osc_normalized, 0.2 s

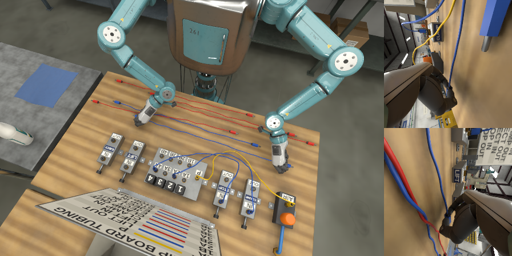R 483 -213 18, -1 -74 -67, 100 -2 0, 2, tips 18 34 107, 19 58 108, 6 44 64. L 483 504 18, 3 74 -67, -100 4 0, 2, tips 19 -33 107, 19 -58 108, 6 -44 63. Base. Camera 788 177 806, -39 -14 -91, -33 94 0

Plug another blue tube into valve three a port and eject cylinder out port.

[-0.001, 0.001, 0.034, 0.000, 0.000, 0.000, 1.00, 0.000, -0.025, 0.020, -0.004, 0.024, 0.020, 0.000, 0.006, -0.006, -0.001, -0.002, 0.036, 0.000, 0.000, 0.000, 1.00, -0.004, 0.036, 0.023, -0.008, -0.040, 0.029, 0.000, 0.000, 0.000, 0.000, 0.000, 0.000]
